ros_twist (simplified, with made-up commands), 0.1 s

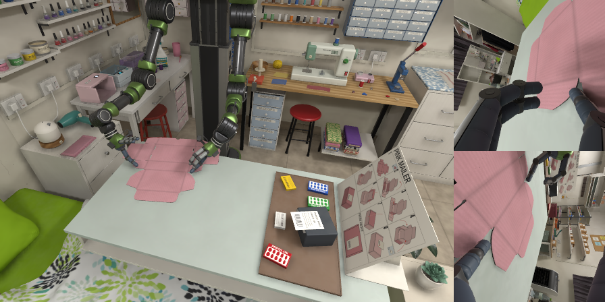R 723 -135 392, 32 89 -33, 11 31 94, 126, tips 0 -66 142, 12 104 128, -12 104 128. L 717 125 384, 77 -55 -32, -44 -11 -89, 43, tips 0 68 146, 12 8 133, -12 8 133. Base. Camera 1513 447 1156, -76 -15 -63, -21 98 2

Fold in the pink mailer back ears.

right_twist: {linear: {x: 0.013, y: 0.006, z: 0.002}, angular: {x: 0.01, y: 0.00, z: 0.04}}
right_gripper: {position: 0.126}
right_thumb: {thumb_x: 0.000, thumb_y: 0.010, thumb_z: 0.008}
right_index: {index_x: 0.000, index_y: 0.000, index_z: 0.000}
right_middle: {middle_x: 0.000, middle_y: 0.000, middle_z: 0.000}
left_twist: {linear: {x: 0.000, y: 0.000, z: 0.000}, angular: {x: 0.00, y: 0.00, z: 0.00}}
left_gripper: {position: 0.044}
left_thumb: {thumb_x: 0.000, thumb_y: 0.000, thumb_z: 0.000}
left_index: {index_x: 0.000, index_y: 0.000, index_z: 0.000}
left_middle: {middle_x: 0.000, middle_y: 0.000, middle_z: 0.000}
cmd_vel: {linear: {x: 0.000, y: 0.000}, angular: {z: 0.00}}
